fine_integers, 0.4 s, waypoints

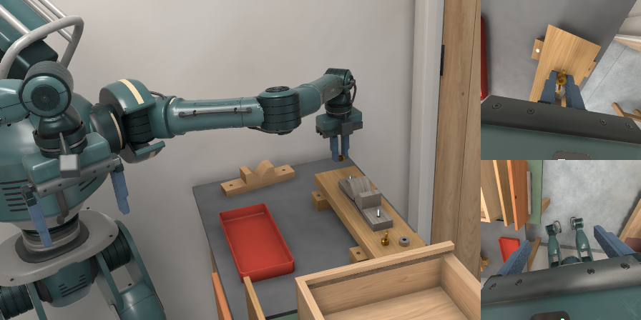R 416 -26 427, 0 0 -100, 0 -100 0, 110. L 151 718 147, 0 0 -100, 25 97 0, 17. Base. Camera 1158 -198 882, -75 46 -47, 56 82 -11
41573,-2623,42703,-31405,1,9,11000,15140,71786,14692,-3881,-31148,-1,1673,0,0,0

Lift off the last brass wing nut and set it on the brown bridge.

41534,-2606,42614,-31406,2,7,11000,11242,72468,11040,-5828,-30815,-98,0,8,-10,1
